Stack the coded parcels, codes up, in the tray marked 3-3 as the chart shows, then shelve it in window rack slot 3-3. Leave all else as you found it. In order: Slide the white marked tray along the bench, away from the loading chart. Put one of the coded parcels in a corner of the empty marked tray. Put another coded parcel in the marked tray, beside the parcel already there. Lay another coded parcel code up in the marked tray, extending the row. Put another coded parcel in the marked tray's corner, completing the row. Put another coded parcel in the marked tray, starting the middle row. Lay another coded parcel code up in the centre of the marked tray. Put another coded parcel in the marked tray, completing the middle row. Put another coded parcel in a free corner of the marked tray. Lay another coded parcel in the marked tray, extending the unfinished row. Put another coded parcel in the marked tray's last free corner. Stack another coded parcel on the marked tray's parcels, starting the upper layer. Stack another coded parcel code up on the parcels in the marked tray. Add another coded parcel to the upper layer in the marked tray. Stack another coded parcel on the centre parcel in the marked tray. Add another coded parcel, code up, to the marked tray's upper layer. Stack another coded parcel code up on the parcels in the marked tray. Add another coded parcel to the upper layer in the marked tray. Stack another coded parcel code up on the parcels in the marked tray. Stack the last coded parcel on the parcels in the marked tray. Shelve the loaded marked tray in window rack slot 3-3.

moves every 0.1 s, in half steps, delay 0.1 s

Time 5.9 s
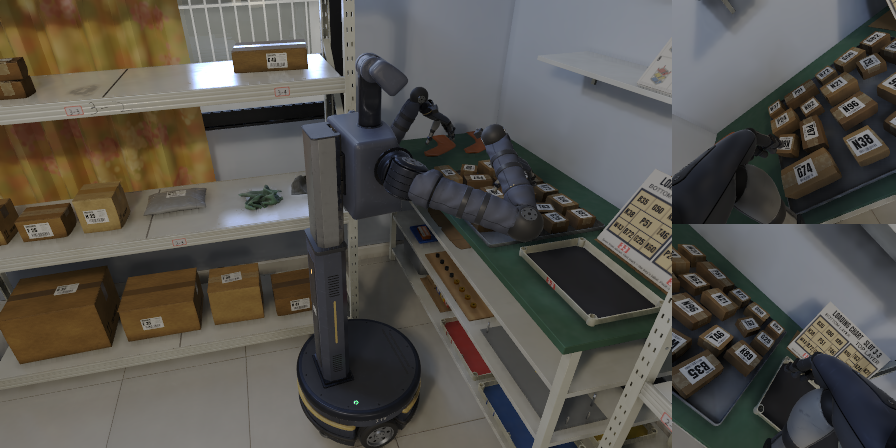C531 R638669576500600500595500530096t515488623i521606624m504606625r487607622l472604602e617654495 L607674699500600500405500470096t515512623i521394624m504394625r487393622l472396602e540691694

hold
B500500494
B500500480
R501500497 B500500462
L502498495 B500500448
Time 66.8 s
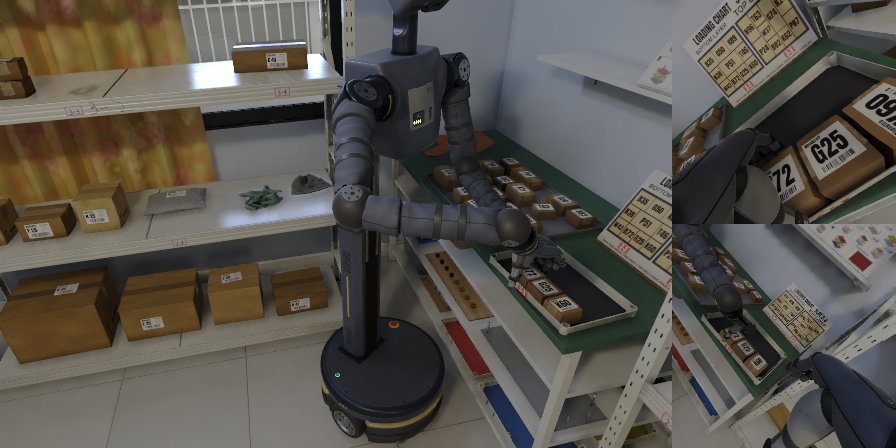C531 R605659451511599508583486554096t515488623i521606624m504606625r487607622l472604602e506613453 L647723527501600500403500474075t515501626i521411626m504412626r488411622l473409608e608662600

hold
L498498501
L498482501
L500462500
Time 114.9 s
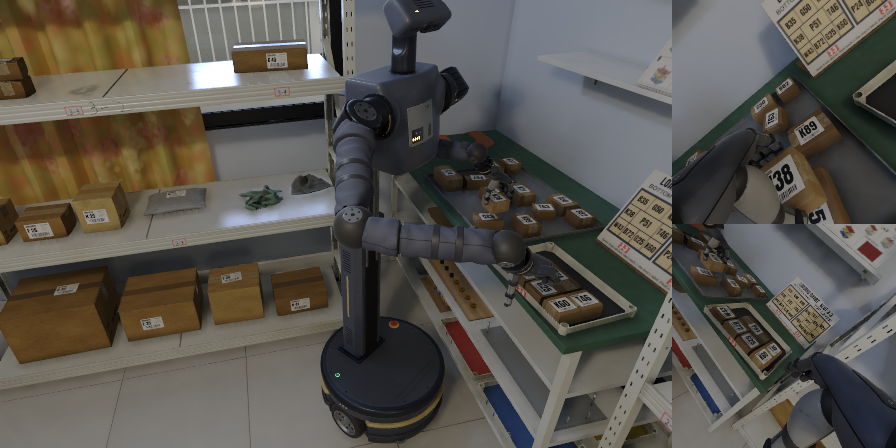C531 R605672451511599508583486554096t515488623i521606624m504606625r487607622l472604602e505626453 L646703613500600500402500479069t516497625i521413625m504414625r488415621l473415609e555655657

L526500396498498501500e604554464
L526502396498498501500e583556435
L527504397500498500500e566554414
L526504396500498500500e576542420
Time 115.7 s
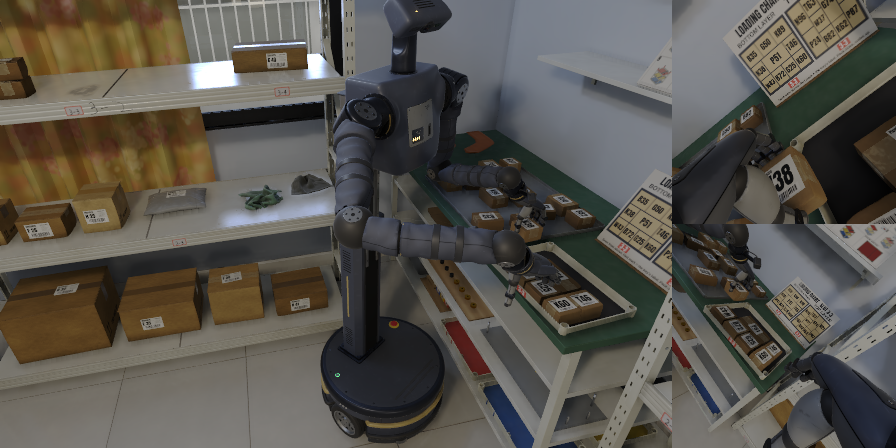C531 R605672451511599508583486554096t515488623i521606624m504606625r487607622l472604602e505626453 L659705567500600500403500475069t515497625i521414625m504414625r487415621l473416609e592676630

L518514430500498500500e553500452
L512510452e536498466
L505504476
hold
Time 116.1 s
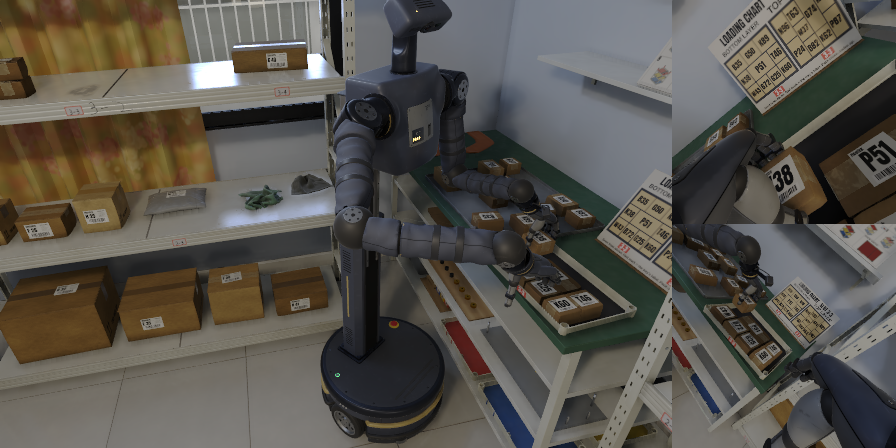C531 R605672451511599508583486554096t515488623i521606624m504606625r487607622l472604602e505626453 L662708552500600500404500474069t515498625i521414626m504414625r487415621l473416609e604676618

hold
hold
L502516499499504498500
L504532500499506498500
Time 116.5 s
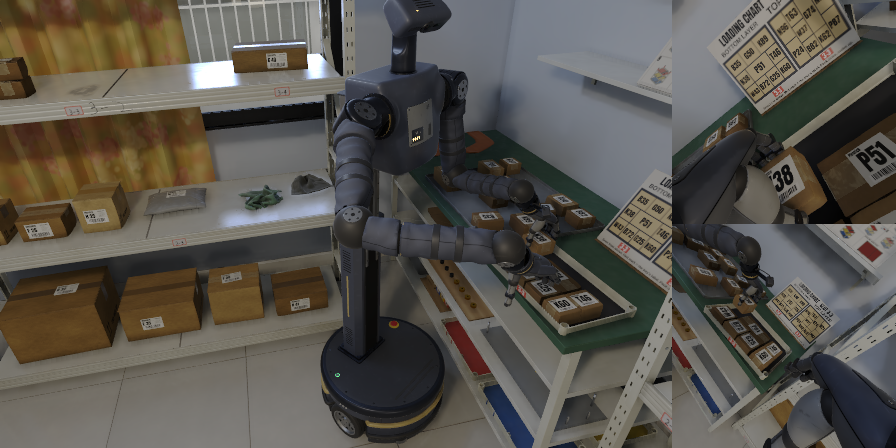C531 R605672451511599508583486554096t515488623i521606624m504606625r487607622l472604602e506626453 L662709552500600500403500475069t515498625i521414626m504414625r487415621l473416609e603676618

L503540501500504500500
L501544502
L498542501
L498536501
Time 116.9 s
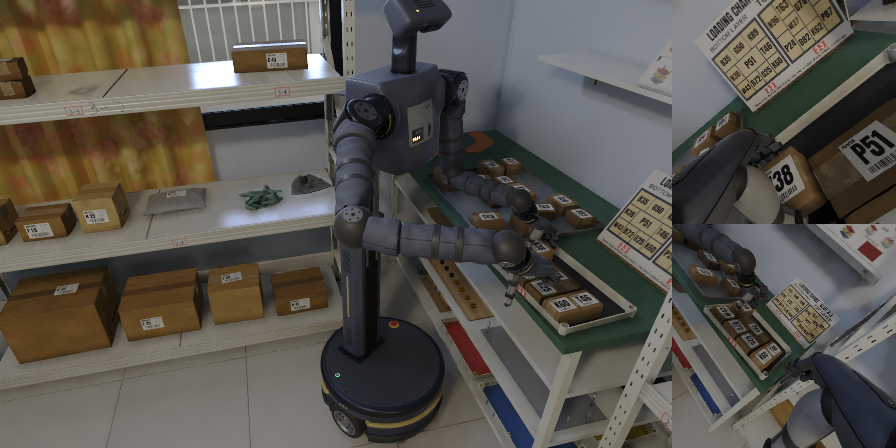C531 R605672451511599508583486554096t515488623i521606624m504606625r487607622l472604602e506626453 L663718553500600500403500477069t515498625i521414626m504414625r487415621l473416609e603676620

L499526498
L500518500t499489500i500505500m500503500r500502500l500501500
Lt500496500i500502500m500501500r500501500l500500501
Lt500501500i500499500m500499500r500499500l500499500
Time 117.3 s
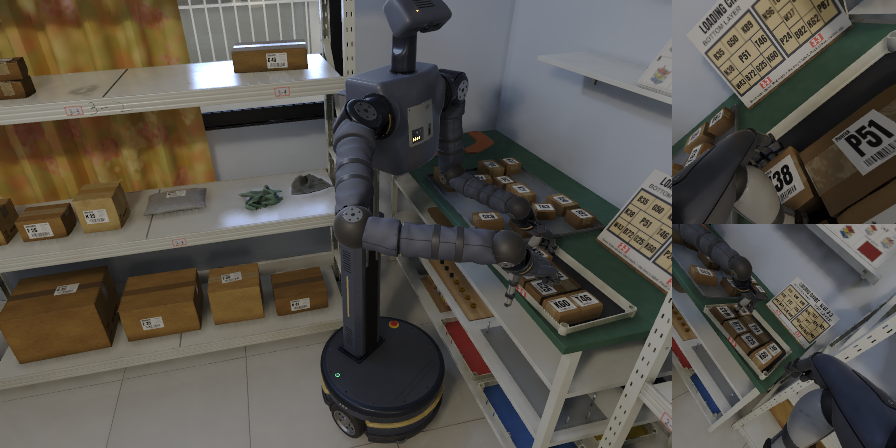C531 R605672451511599508583486554096t515488623i521606624m504606625r487607622l472604602e506626453 L663723552500600500403500477070t515499624i521414625m504414625r487415622l472415609e601676620

Lt500502500i500497500m500498500r500498500l500498500
Lt500503500i500496500m500496500r500496500l500497499
Ll500497500
Li500496500m500495500r500495500l500496500
Lt500499500i500496500m500496500r500494500l501495499
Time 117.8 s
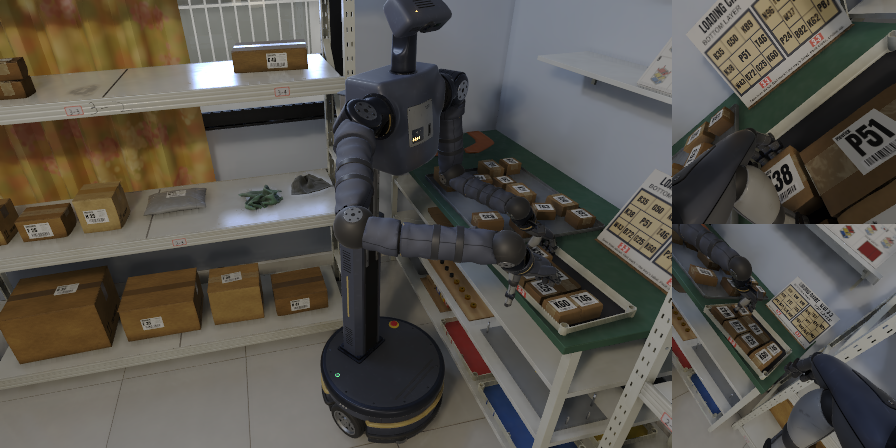C531 R605672451511599508583486554096t515488623i521606624m504606625r487607622l472604602e506626453 L663723553500600500403500477078t515502624i521409626m504409625r487410622l472411609e601676620

Lt500498500l500496499
L503496501498500508500l500496498
L504492502495498516500m500499500
L506488503494498522500
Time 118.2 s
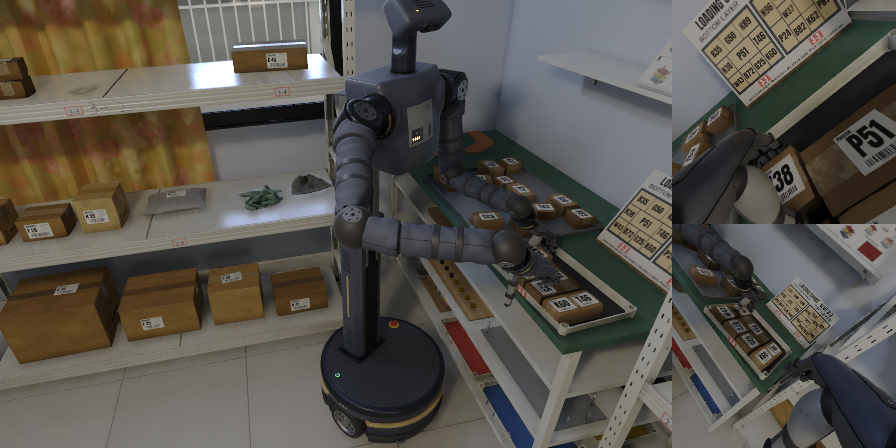C531 R605672451511599508583486554096t515488623i521606624m504606625r487607622l472604602e506626453 L663722553496600499403496477079t515500624i521406626m504407625r487405622l473408608e602676619

L506488506494498526500e523496496
L506488506495500524500
L504488502495500519500
L496494500497498511500
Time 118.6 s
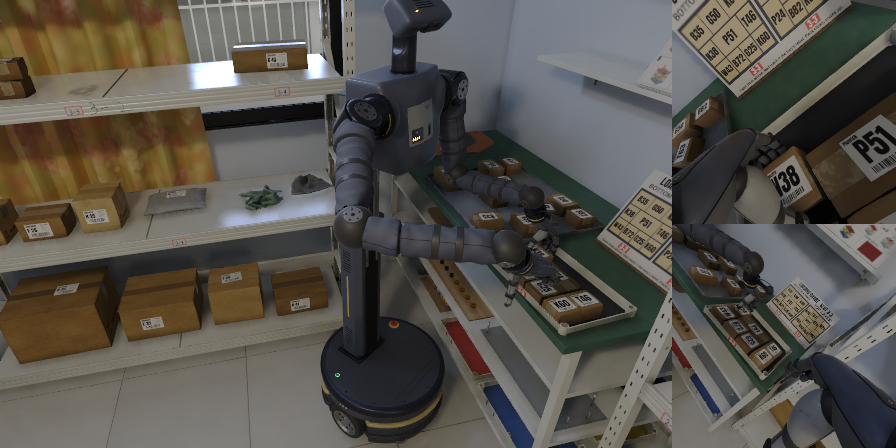C531 R605672451511599508583486554096t515488623i521606624m504606625r487607622l472604602e506626453 L663720554479597494405478476079t515500624i521406626m504406625r487405622l473408608e606676619

L487498498
L484500495
L484500495
L485500497
